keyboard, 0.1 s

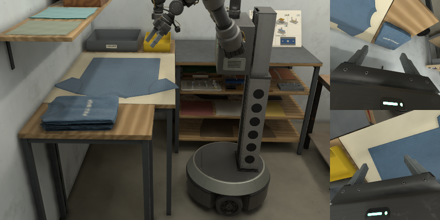R -42 567 2307, 0 100 0, -7 0 -100, 102. L -72 469 1675, -62 77 -17, 27 1 -96, 90. Base. Camera 803, 0 45 89, 100 0 0

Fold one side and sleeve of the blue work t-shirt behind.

R> a2 f4 w5 q2 x40 L> d3 f6 w8 i1 q2 l1 x40
